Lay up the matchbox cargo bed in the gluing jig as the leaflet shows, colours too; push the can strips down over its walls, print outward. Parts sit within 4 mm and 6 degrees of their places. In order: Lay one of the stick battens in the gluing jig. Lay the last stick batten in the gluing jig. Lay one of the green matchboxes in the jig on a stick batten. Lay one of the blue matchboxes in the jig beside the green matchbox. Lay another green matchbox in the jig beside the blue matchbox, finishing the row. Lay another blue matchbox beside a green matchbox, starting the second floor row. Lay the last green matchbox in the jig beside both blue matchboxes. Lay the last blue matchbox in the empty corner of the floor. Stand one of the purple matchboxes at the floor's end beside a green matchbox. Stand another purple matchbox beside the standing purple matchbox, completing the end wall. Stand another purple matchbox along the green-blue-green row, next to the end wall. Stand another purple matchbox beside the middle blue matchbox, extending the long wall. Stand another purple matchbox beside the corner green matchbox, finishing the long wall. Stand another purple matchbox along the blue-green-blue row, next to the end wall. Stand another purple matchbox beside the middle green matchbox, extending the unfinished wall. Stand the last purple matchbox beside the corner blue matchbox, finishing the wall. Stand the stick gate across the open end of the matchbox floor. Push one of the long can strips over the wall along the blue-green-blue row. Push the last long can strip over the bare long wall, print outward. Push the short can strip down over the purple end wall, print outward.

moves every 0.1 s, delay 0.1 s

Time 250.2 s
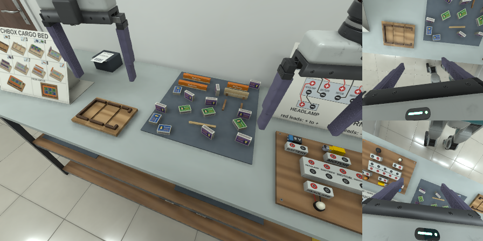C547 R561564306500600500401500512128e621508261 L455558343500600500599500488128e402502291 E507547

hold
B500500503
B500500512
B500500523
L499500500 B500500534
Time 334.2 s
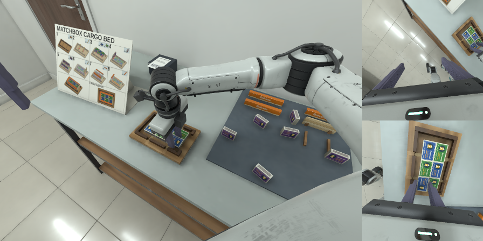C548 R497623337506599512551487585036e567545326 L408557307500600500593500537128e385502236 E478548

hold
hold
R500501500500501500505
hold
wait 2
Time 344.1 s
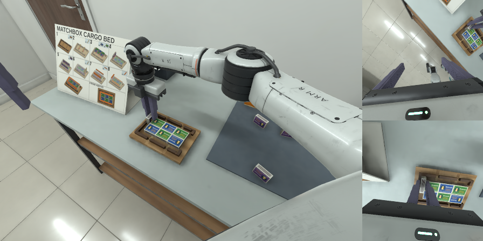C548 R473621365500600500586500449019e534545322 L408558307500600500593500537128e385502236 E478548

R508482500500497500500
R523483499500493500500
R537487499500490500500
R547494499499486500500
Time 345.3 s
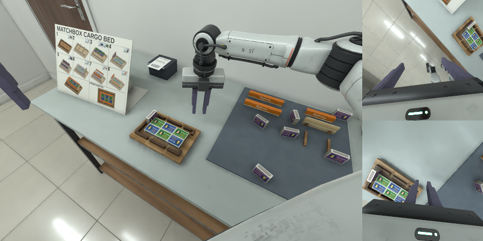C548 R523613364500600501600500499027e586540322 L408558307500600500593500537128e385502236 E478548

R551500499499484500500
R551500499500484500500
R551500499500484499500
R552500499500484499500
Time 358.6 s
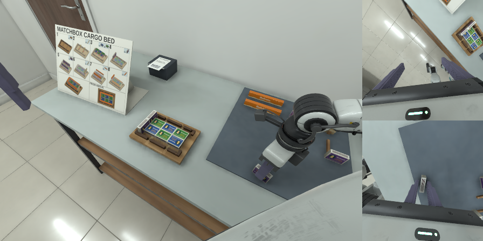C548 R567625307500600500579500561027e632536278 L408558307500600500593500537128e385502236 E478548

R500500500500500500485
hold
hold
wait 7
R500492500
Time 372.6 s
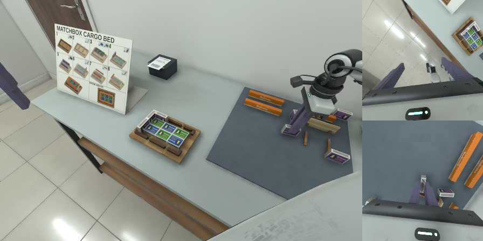C548 R606620348500600500531500595014e632536279 L408557307500600500593500537128e385502236 E478548

R476471502500502500500
R459484503499502500500
R449493505499503500500
R446498505500503500500e485501530
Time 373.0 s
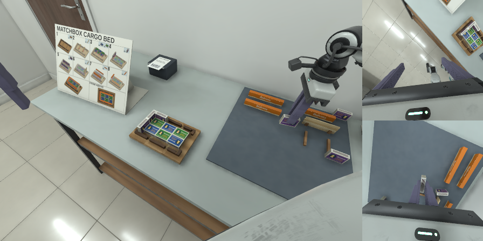C548 R596608349500600500533500594014e630535282 L408557307500600500593500537128e385502237 E478548

R445500505500503500500e482500531
R445501505500503500500e479500532
R446501505500503500500
R446500505500503500500
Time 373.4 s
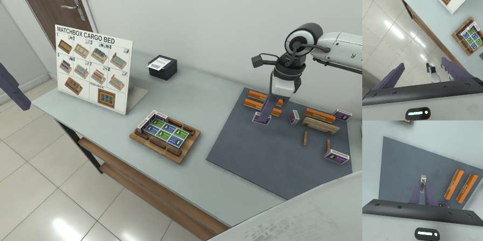C548 R574608351500600500537500593014e622537296 L408558307500600500593500537128e385502236 E478548

R446500504500503501500
R445500504500503501500
R445500505500503500500
R446500505500503500500e461500526
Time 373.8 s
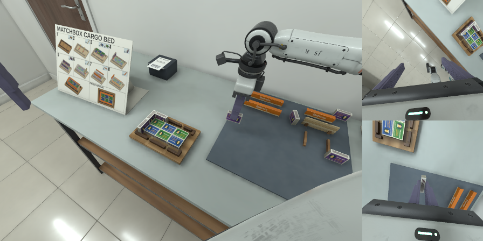C548 R550608353500600500542500591014e608538310 L408558307500600500593500537128e385502236 E478548

R446500505500503501500e460497523
R446500505501503501500e458499520
R446500505501503500500
R446500504500503500500
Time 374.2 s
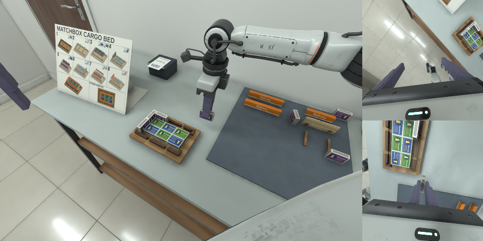C548 R523607356500600500547500588014e589537321 L408558307500600500593500537128e385502236 E478548

R448500504500503501500
R453501504501503501500
R468506503
R483510502
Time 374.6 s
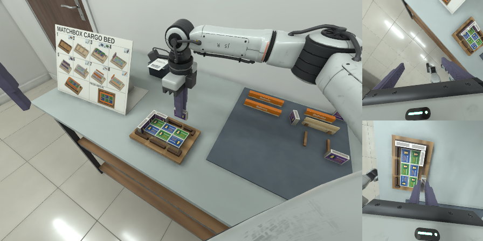C548 R500608358500600499551500586014e568539326 L408558307500600500593500537128e385502236 E478548

R494507502
hold
hold
hold
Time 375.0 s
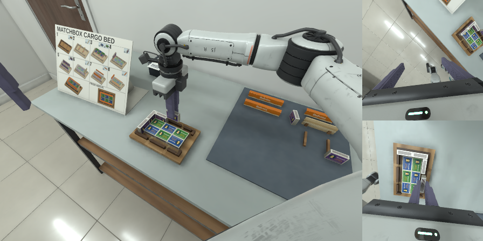C548 R495611358500600500551500586014e563540327 L408558307500600500593500537128e385502236 E478548

R500500500
hold
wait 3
R500505500
R500509499
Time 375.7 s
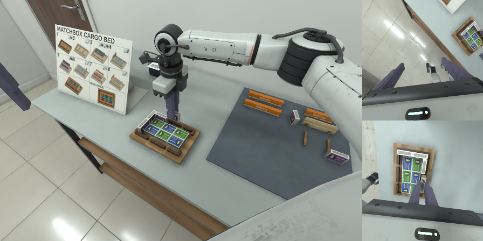C548 R495611358500600500551500586014e564540327 L408558307500600500593500537128e385502236 E478548

R500511499
R500511500
R500511500
R499508500
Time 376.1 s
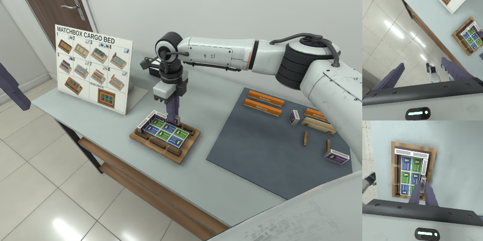C548 R495616358500600500551500586014e563542326 L408558307500600500593500537128e385502236 E478548

R499505501
R499503500
R498502498
R498501497
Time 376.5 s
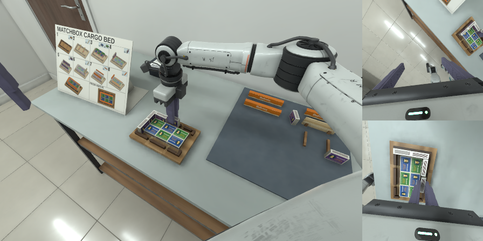C548 R495618358500600500551500586014e563543326 L408558307500600500593500537128e385502236 E478548

R498501498
R499502500
R500504500
R500505500
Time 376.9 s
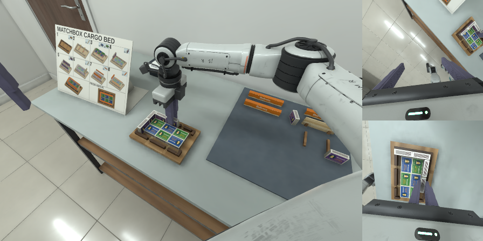C548 R494619357500600500551500586014e562544326 L408558307500600500593500537128e385502236 E478548

R500505500
R500505500
R500504501
R499502502
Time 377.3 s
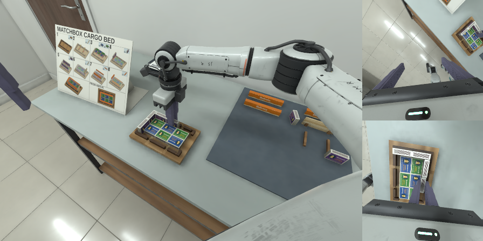C548 R495621357500600500551500586014e562545326 L408558307500600500593500537128e385502236 E478548

R499501501
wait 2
R500500501500500500505
hold
R500500500
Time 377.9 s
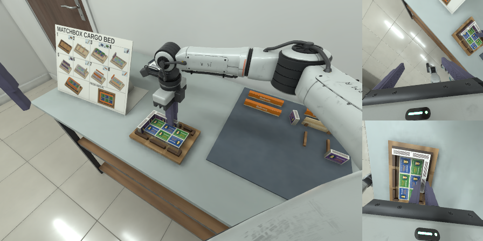C548 R494621358500600500551500586014e562545326 L408558307500600500593500537128e385502236 E478548

hold
R500495500
R500486500
R509481496
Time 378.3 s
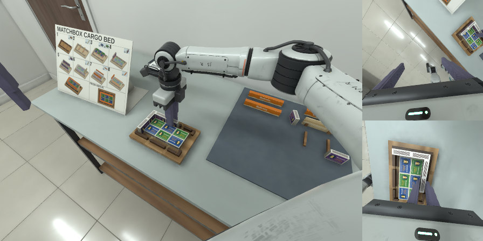C548 R494621358500600500551500586019e562545326 L408558307500600500593500537128e385502236 E478548

R525483488500501500500
R538488482500502500500
R545495478
R549499476499501500508
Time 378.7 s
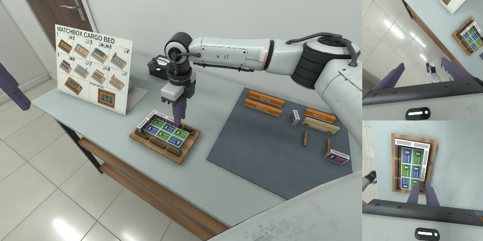C548 R504613353500600501552499585019e574541325 L408558307500600500593500537128e385502236 E478548

R550501476499502500500
R550501476499502499500
R550501475499502499500
R550501475
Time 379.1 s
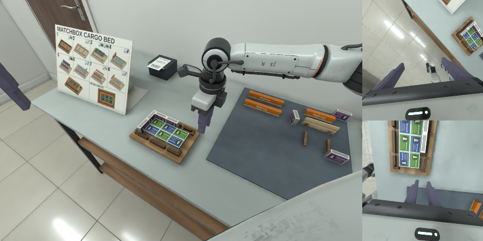C548 R525613343499600501554499584027e596541317 L408558307500600500593500537128e385502236 E478548

R550500475499502499500
R550500475
R549501475499501500500
R549501475499502500500
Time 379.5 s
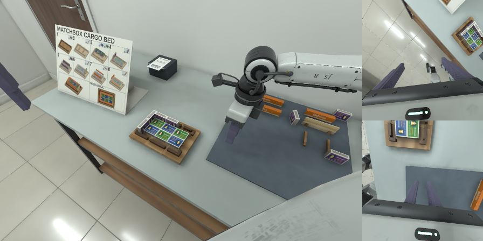C548 R547613332500600501556499583027e617539302 L408558307500600500593500537128e385502236 E478548

R549500474
R548500474499502499500
R548500474
R548500473499501500500e519493440
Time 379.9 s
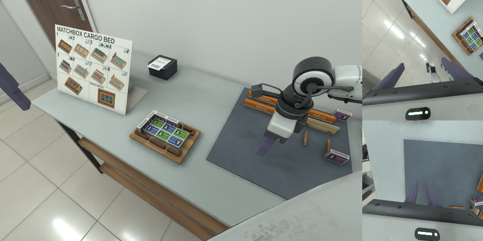C548 R569613320500600501558500581027e632535279 L408558307500600500593500537128e385502236 E478548

R547500473500502500500e513495437
R547500473e506494438
R548500473499502499500e501492441
R548500472
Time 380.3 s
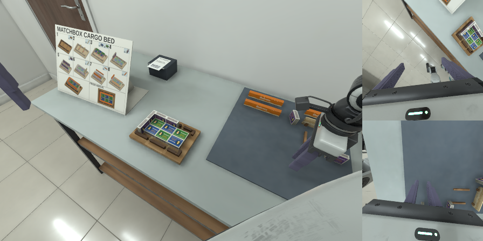C548 R587613310499600501560500580027e637532251 L408558307500600500593500537128e385503236 E478548

R548500473500502500500
R546502474
R543505475499501499500e489496461
R532510481499501499500
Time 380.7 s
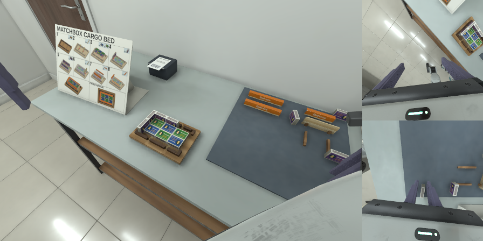C548 R609613298499600501562500578027e634527226 L408558307500600500593500537128e385502236 E478548

R517516490
R507514497
R502506500
R500501500
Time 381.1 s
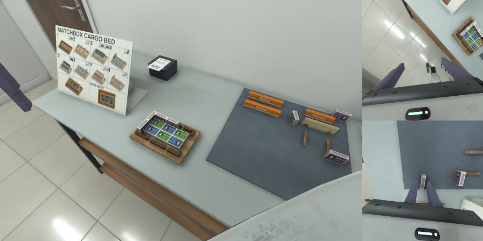C548 R620620291500600500563500578027e632528220 L408559307500600500593500537128e385503236 E478548

hold
hold
hold
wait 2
R500506500
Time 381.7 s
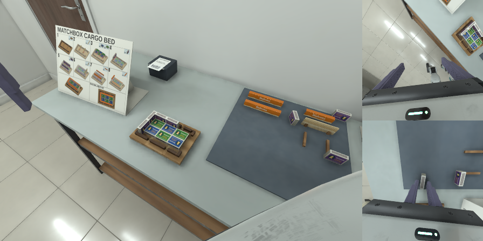C548 R620620291500600500563500578027e632528221 L408559307500600500593500537128e385503236 E478548

R499511500
R499512501
R499511501
R500507500
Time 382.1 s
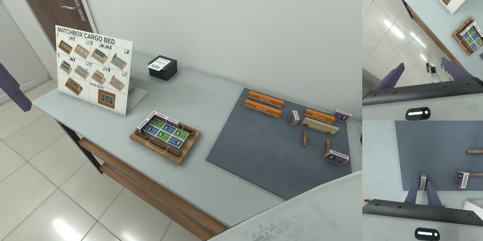C548 R620624291500600500563500578027e633529222 L408559307500600500593500537128e385503236 E478548

hold
R500500500
R500500500500500500485
hold
hold
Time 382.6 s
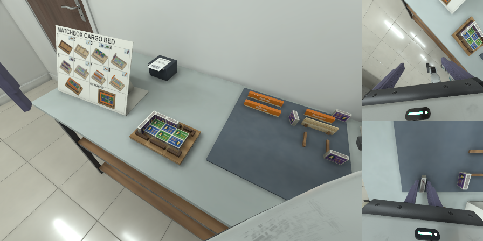C548 R620626291500600500563500578027e633529223 L408559307500600500593500537128e385503236 E478548

hold
hold
hold
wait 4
R500491501e499500496
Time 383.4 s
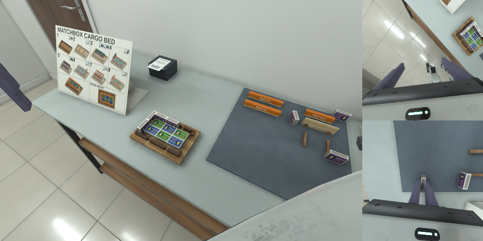C548 R620626291500600500563500578014e633529223 L408559307500600500593500537128e385503236 E478548

R500480501e497499492
R498470501e496495492
R494465502e497495494
R482471510500499500500
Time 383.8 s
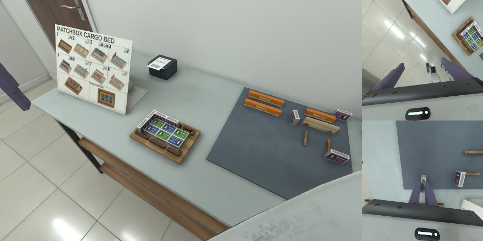C548 R620619291500600500563500578014e632527220 L408558307500600500593500537128e385503236 E478548

R468482519
R459492524500499500500
R455498526500498500500e512507549
R454500526e509510556
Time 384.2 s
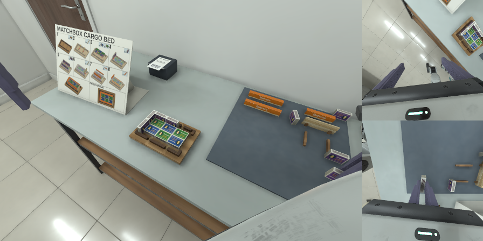C548 R607608298500600500562499579014e635527229 L408558307500600500593500537128e385502236 E478548

R455500527500498501500e505510558
R455500527500498501500e501510558
R454500526
R454500525500498500500
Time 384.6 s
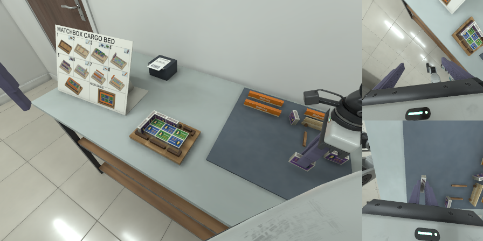C548 R587608310500600500559500580014e637531255 L408558307500600500593500537128e385502236 E478548

R454500525
R454501525501498501500
R454500525501498501500
R453500525
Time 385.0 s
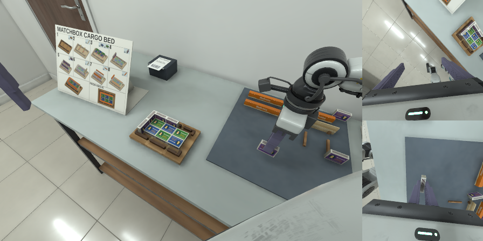C548 R569608320500600499558500582014e630535282 L408558307500600500593500537128e385502236 E478548

R453500524500498500500
R453500523
R453499523501498501500
R453500523501498501500e461502533
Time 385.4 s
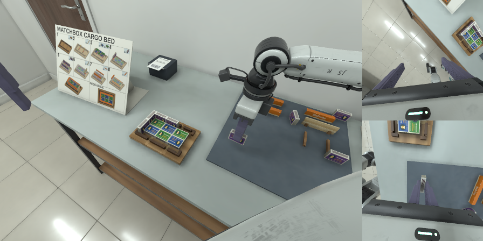C548 R548608331501600499556500583014e615540304 L408558307500600500593500537128e385502236 E478548

R453500523501498500500
R453500523501498500500
R453500523500498501500
R455500522
